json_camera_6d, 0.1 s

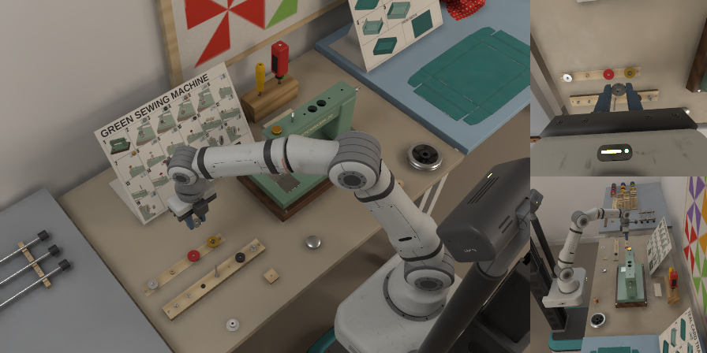R -175 111 1376, 0 61 79, 76 -52 40, 26. Base. Camera 2079, 0 -61 -79
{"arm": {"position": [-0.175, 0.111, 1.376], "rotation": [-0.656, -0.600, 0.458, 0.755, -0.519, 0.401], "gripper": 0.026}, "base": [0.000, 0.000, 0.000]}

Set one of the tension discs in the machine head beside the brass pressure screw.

{"arm": {"position": [-0.135, 0.055, 1.371], "rotation": [-0.656, -0.599, 0.460, 0.755, -0.523, 0.396], "gripper": 0.000}, "base": [0.000, 0.000, 0.000]}
